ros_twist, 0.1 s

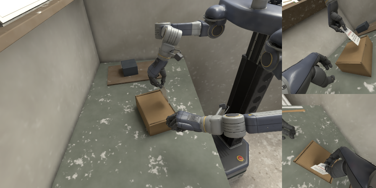R 523 6 1062, -24 1 -97, 97 -4 -24, 0, tips 15 39 124, 24 50 125, 6 51 125, -10 43 56, -22 42 51. L 551 211 987, 34 -37 -87, -59 64 -50, 24, tips 15 -27 125, 24 -66 125, 6 -66 125, -10 -40 66, -22 -39 60. Base. Camera 800 626 1575, -21 -74 -64, -94 34 -9

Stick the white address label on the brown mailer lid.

right_twist: {linear: {x: 0.004, y: 0.000, z: -0.022}, angular: {x: 0.00, y: 0.00, z: 0.00}}
right_gripper: {position: 0.000}
right_thumb: {thumb_x: 0.000, thumb_y: 0.000, thumb_z: 0.000}
right_index: {index_x: 0.000, index_y: 0.000, index_z: 0.000}
right_middle: {middle_x: 0.000, middle_y: 0.000, middle_z: 0.000}
right_ring: {ring_x: 0.000, ring_y: 0.000, ring_z: 0.000}
right_little: {little_x: 0.000, little_y: 0.000, little_z: 0.000}
left_twist: {linear: {x: 0.000, y: 0.000, z: 0.000}, angular: {x: 0.00, y: 0.00, z: 0.00}}
left_gripper: {position: 0.024}
left_thumb: {thumb_x: 0.000, thumb_y: 0.000, thumb_z: 0.000}
left_index: {index_x: 0.000, index_y: 0.000, index_z: 0.000}
left_middle: {middle_x: 0.000, middle_y: 0.000, middle_z: 0.000}
left_ring: {ring_x: 0.000, ring_y: 0.000, ring_z: 0.000}
left_little: {little_x: 0.000, little_y: 0.000, little_z: 0.000}
cmd_vel: {linear: {x: 0.000, y: 0.000}, angular: {z: 0.00}}
